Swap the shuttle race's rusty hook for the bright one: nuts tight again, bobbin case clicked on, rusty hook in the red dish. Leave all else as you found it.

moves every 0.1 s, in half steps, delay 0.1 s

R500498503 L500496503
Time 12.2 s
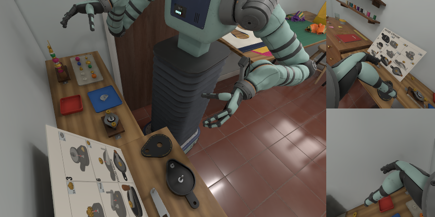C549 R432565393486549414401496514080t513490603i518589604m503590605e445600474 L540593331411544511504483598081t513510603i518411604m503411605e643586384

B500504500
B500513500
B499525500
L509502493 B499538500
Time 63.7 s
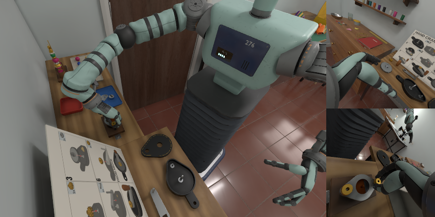C549 R461636344501600499597499475010t512527604i520551605m505549605e468581411 L586613286412545512504481598081t513510603i518411604m503411605e692562318

R502496506501478502500t500501500i500501500m500501500
R501498507502538503500t500500499i500502500m500503500
R499498506502586503500t500500499i500503500m500503500
R498498504501606502500t500499499i500504500m500503500
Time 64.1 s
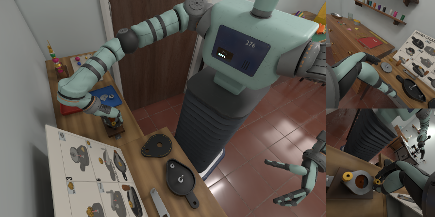C549 R461636344500600500600500492014t512524604i520551605m505550605e470581406 L586613285412545512504481598081t513510603i518411604m503411605e692562318

R498498504500610500500t500498500i500504500m500504500
R500496503498612501500m500504500
R500496503498612501500t500499500
R501498502500606500500m500502500
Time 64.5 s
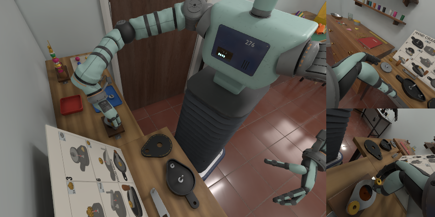C549 R461636344499600502554502416020t512522604i520556605m505555605e464580433 L586613286412545512504481598081t513510603i518411604m503411605e692562318

R501498502497602500500t501499501i500501501m500503500
R504496502497598500500
R506494501497598500500t501499501i500501501e504514505
R502496499498604501500
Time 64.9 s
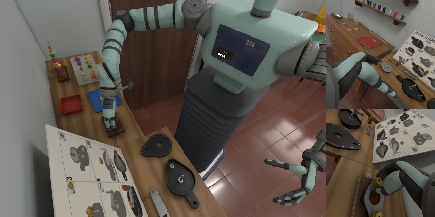C549 R461637344500600502489502401023t512522604i520557605m505558605e463576438 L586613286412545512504481598081t513510603i518411604m503411605e692562317

R498496501498608501500t500499500
R498496501498610501500
R500496500498610501500t500501500i500498500
R500496500501610502500t500505500i500494500m500495500
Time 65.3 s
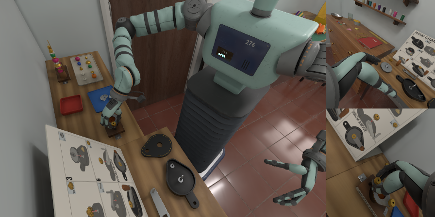C549 R461636344501600500415501447024t512521604i520558606m505558605e466584428 L586613286412545512504481598081t513510603i518411604m503411605e692562317

R501498502503610500500
R502498503502580503500t500505500i500493500m500495500
R502496503502536503500t500505500i500494500m500495500
Rt500502500i500498499m500495500
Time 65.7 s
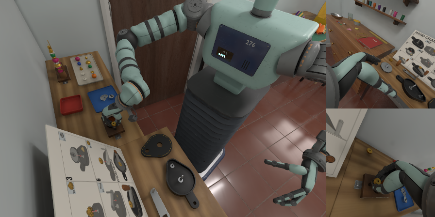C549 R461636344500600499401500511014t512525605i520552606m505553605e469587415 L586613285412545512504481598081t513510603i518411604m503411605e692562317

Rt500499500m500495500
Rt501506498i499494498m500499499
R500498503499472498500t501510497i499491498m500498498e492498522
R500496503500426497500t501512497i499490498m500498498
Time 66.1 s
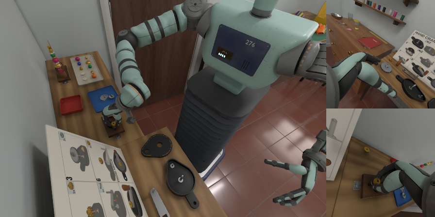C549 R461636344500600500401500513012t513526605i520552606m505550606e469586414 L586613286412545512504481598081t513510603i518411604m503411605e692562317

R501496504500400500500t501510497i499492498
R501496504498392501500t500510497i498491497
R501496502500390500500t499511497m500497499
R501494502499390498500t497511496i497489496
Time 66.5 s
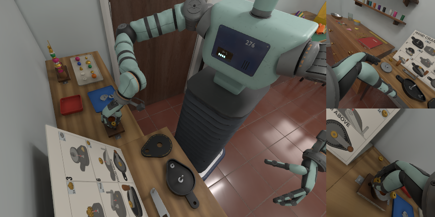C549 R461636344500600501420501440010t516528604i521552606m505550604e465584433 L586613286412545512504481598081t513510603i518411604m503411605e692562318

R502496503499390498500t495512496
R502496503499394498500t495511496
R502494503499396498500t494510496i498488496m501496498
R500494503499398498500m501495497
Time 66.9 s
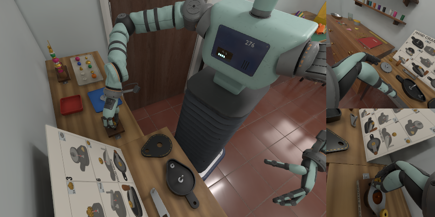C549 R461636344500600502479502402009t517529604i520551606m504551605e464579439 L586613286412545512504481598081t513510603i518411604m503411605e692562317

R500494503499396498500
R500494503499392498500t492509497i499491497m500493497
R497492502498390497500
R496492501499390498500t491508497i499496498
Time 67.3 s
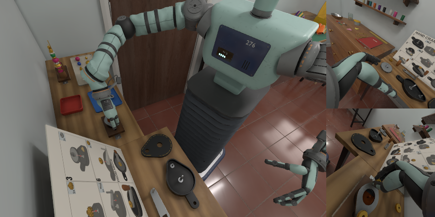C549 R462636344499600501563501422006t518531603i520546605m505552605e465582427 L586613286411545512504481598081t513510603i518411604m503411605e692562317

R497492500499390498500
R499492498500392500500i499497499m500491496
R500490497500412500500t496507497i499495498m500493497
R501490494500454500500
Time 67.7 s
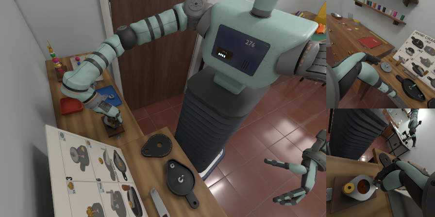C549 R461635345500600499600500491001t519534603i519545604m505551605e470581406 L586613286412545512504482598081t513510603i518411604m503411605e691562317

R502492496501486502500
R502494499
hold
R500490497
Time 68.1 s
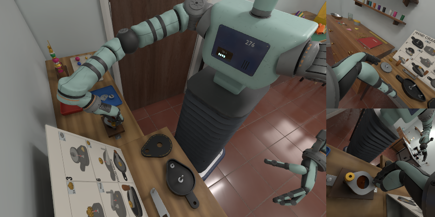C549 R461635345499600500600501504000t520535602i520545604m506551605e471581403 L586613286412545512504482598081t513510603i518411604m503411605e692562317

R502484496
R500478500499510498500
R499474508499532498500t494503499i499497500m499496499
R494478525502556499500t496502500i500499500e470494578
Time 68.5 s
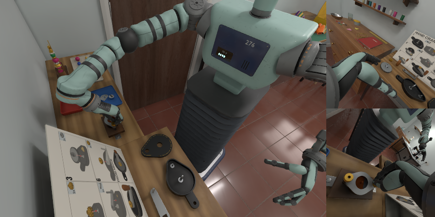C549 R461633344499600500600501501000t517535602i519544604m505548603e470580405 L586613286412545512504481598081t513510603i518411604m503411605e692562317

R488486543500576500500t498503499i500498499e467496613
R487494548499572498500t498494502i501503500m500504502
R492496532499538498500t499499501i500501500m500501501
Rt500504499i499498499m500498499
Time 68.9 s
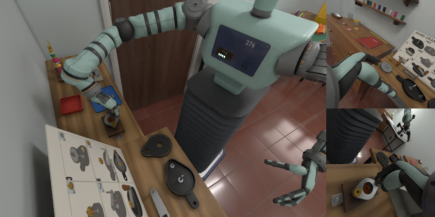C549 R458630352499600500587501451000t514534603i520545604m505548604e464579428 L586613286412545512504482598081t513510603i518411604m503411605e692562318

Rt501509497i499495499m500495498
R502498499500500500500t499495501i500504501m501502501
R503496500500514500500t499487502i501511501m501510502
R503496500500534500500t499483502i501514501m500514502
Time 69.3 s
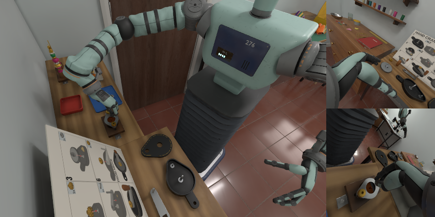C549 R458630352499600500587501450000t513536602i520545604m505545603e464579428 L586613285412545512504481598081t513510603i518411604m503411605e692562317

R503496498500556500500
R505498493500574500500i500506500
R506498488497582500500m500502500
R506498485497584500500
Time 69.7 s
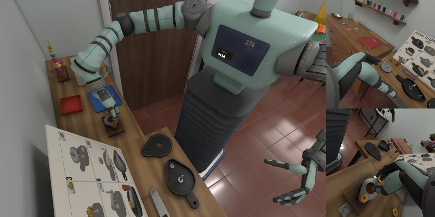C549 R459630351499600501554502416026t512520604i520558605m505559605e463577439 L586613286412545512504482598081t513510603i518411604m503411605e692562317

R508496484500586500500
R509496485500584500500
R507498487497578500500
R504498489497568500500
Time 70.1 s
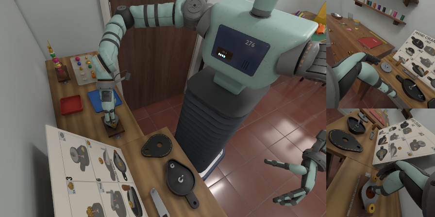C549 R460630347500600502500502400027t512520604i520559605m505559605e463573442 L586613286412545512504481598081t513510603i518411604m503411605e692562317

R503500495497552500500
R502500499500538500500
R500498500500522500500
hold
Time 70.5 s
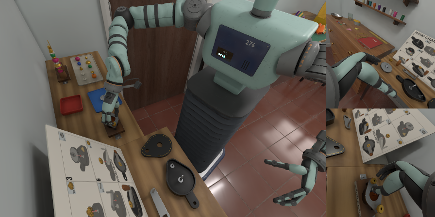C549 R461631345500600500458500409027t512520604i520559605m505559605e463574440 L586613286412545512504481598081t513510603i518411604m503411605e692562317

R501498502
hold
hold
R499504496
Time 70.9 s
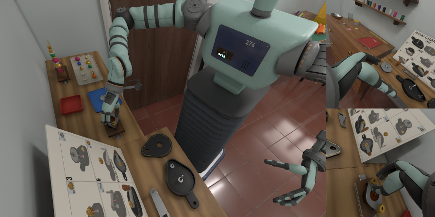C549 R461631345500600500457500410027t512520604i520559605m505559605e463575439 L586613286412545512504481598081t513510603i518411604m503411605e692562317

R500510490
R502514493
R502516499t500503500i500498500m500497500
R501512502t500505500i500496500m500495500
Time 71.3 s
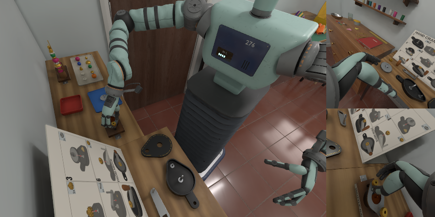C549 R461634344500600500457500410026t512520604i520559605m505559605e463577438 L586613286412545512504481598081t513510603i518411604m503411605e692562317

R501504502i500496500
R500500503t500504500i500496500m500495500
R500500503t500503500i500496500m500495500
R501500502t500503500i500496500m500495500
